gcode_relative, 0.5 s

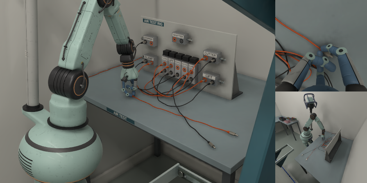R 373 98 13, 1 -11 -99, -9 99 -12, 14, tips 0 27 99, 9 2 142, -8 0 142. Base. Camera -644 -1115 778, 59 68 -43, 74 -67 -4

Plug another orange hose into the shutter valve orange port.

G91 G1 X0.4 Y0.9 Z20.1 A-0.5 B-0.4 C0.0 S0.0
